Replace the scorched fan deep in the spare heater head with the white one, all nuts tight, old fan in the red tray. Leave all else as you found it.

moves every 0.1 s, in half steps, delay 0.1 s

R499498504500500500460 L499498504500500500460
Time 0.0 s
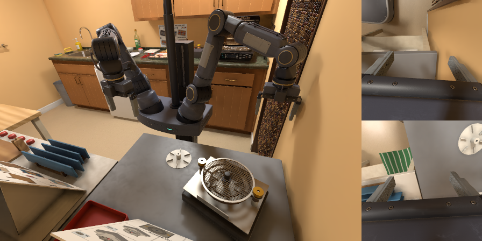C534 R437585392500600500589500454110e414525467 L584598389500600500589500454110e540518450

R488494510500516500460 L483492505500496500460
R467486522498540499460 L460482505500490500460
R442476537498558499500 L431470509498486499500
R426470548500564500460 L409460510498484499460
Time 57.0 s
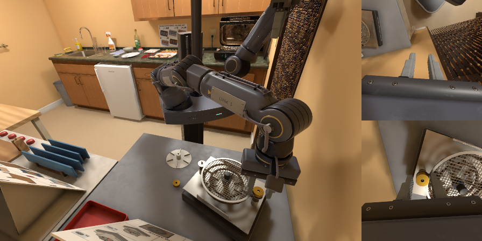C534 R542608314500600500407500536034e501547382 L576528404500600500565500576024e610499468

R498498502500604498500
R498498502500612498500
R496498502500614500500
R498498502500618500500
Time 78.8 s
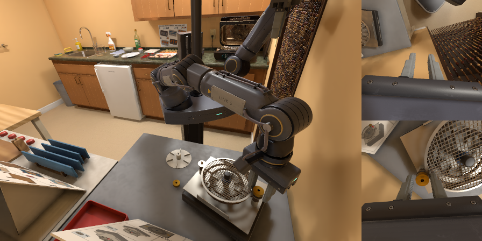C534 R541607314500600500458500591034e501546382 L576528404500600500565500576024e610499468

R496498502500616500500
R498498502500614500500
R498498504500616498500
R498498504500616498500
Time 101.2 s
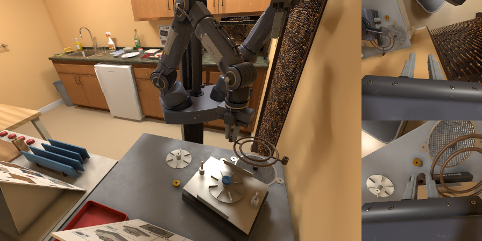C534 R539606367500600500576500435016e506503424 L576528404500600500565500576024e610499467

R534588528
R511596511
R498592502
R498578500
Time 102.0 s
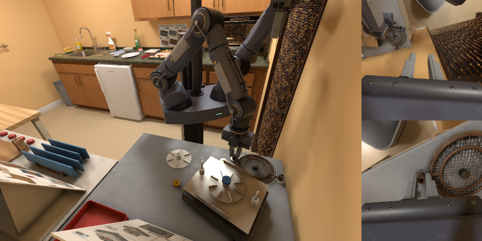C534 R545634372500600499576499435016e520516416 L576528404500600500565500576024e610499467

hold
hold
R496508502500500500510
R496508502500500500509
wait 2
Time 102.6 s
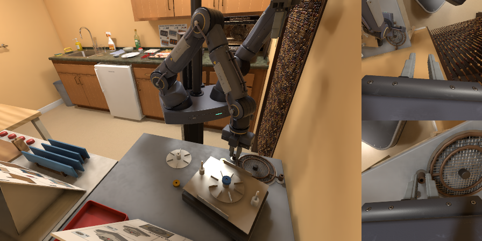C534 R545634372501600499576499435016e520516416 L576528404500600500565500576024e610499467

hold
hold
R498494502
R498482500
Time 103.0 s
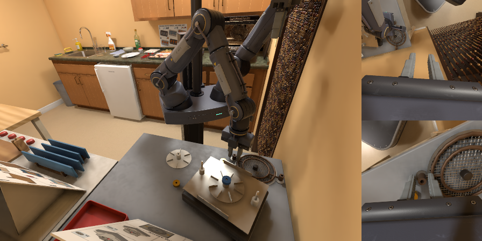C534 R545636372500600500576499435025e520516416 L576528404500600500565500576024e610499467

R498466498500500500514
R497452492
R498446482
R495438458
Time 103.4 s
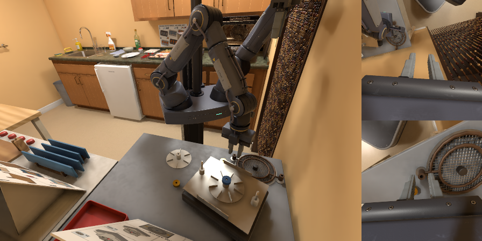C534 R545630371500600500576499435033e518513418 L576528404500600500565500576024e610499467

R494432434
R492430418
R492434414
R491442410
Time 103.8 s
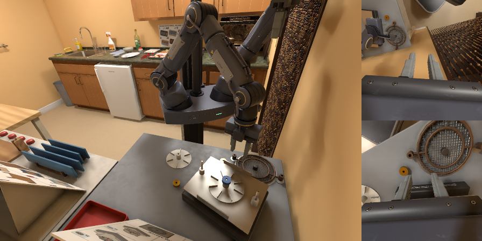C534 R544616359500600500576499435039e513512415 L576528404500600500565500576024e610499467

R491450406
R493458402
R492464400
R492476400
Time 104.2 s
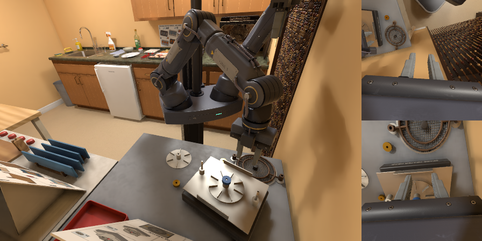C534 R543605339500600500576500435039e511518406 L576528404500600500565500576024e610499467

R493486404
R494494418
R495498436
R498500464
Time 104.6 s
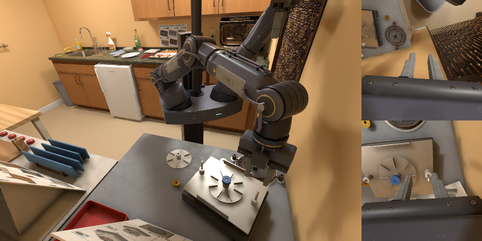C534 R541602319500600500576500435039e510536391 L576528404500600500565500576024e610499468

R499500488
hold
hold
R498524502
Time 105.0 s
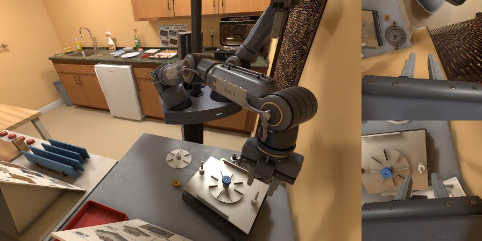C534 R541602314500600500576500435039e509544386 L576528404500600500565500576024e610499468

R498550502
R498570504
R500572502
R498558502
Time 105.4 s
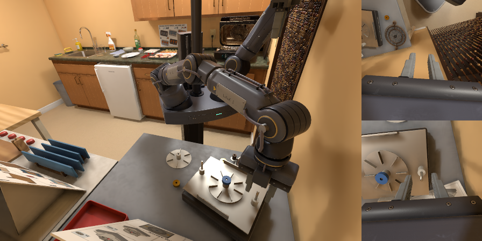C534 R541611314500600500576500435039e510545386 L576528404500600500565500576024e610499468

R498534502
R498514502
hold
hold
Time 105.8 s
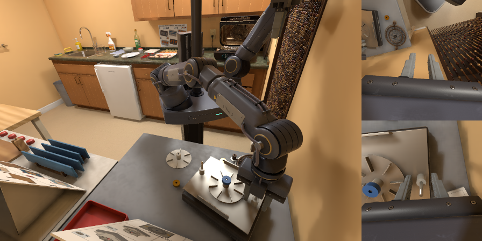C534 R541620314500600500576500435039e511548386 L576528404500600500565500576024e610499468

R498498502500500500462
hold
hold
hold
hold
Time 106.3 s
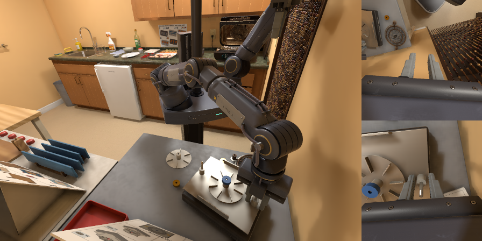C534 R541620314500600500576500435020e511548386 L576528404500600500565500576024e610499468

hold
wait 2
R498478502
R498456502
R498442502
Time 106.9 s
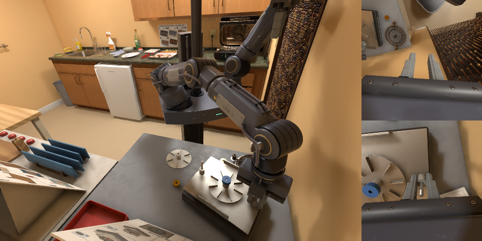C534 R541619314500600500576500435017e511547386 L576528404500600500565500576024e610499468

R498440502
R498438502
R497438506
R488454521
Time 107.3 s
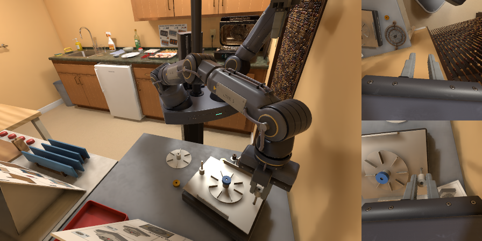C534 R541606314500600500576500435017e510545386 L576528404500600500565500576024e610499468

R481472543e501420542
R474478555
R466490570
R459502583
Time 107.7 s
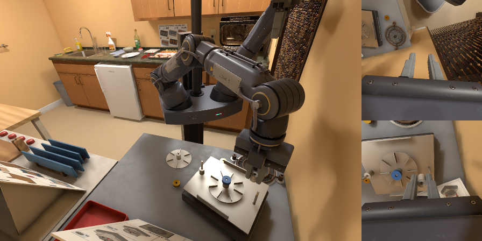C534 R538599321501600499576499435017e509530394 L576528404500600500565500576024e610499468

R455510598
R454512602
R452518604
R452526602
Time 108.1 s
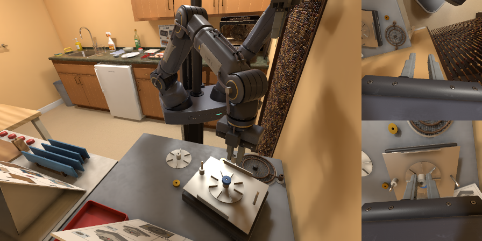C534 R530601340501600499576499435017e504512408 L576528404500600500565500576024e610499467

R453532600
R453534600
R457542594
R462556585
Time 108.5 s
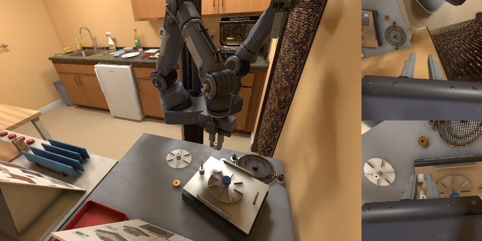C534 R520607360501600499576499435017e497501420 L576528404500600500565500576024e610499467

R471576562
R484594534
R492598515
R497588506
